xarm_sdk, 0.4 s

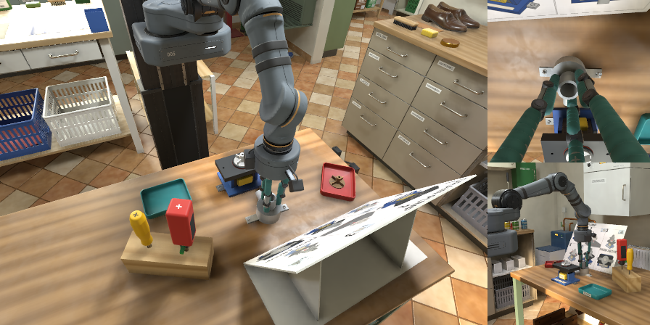R 641 77 59, -1 1 -100, 66 -75 -1, 31. Base. Camera 1006 -186 637, -64 32 -70, 43 90 2
arm.set_servo_cartesian([641.4, 77.1, 59.4, -179.3, -0.1, 41.2])
arm.set_gripper_position(203)
base.move(0.0, 0.0, 0.0)

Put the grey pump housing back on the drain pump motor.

arm.set_servo_cartesian([640.9, 77.0, 90.4, -179.3, -0.1, 41.2])
arm.set_gripper_position(143)
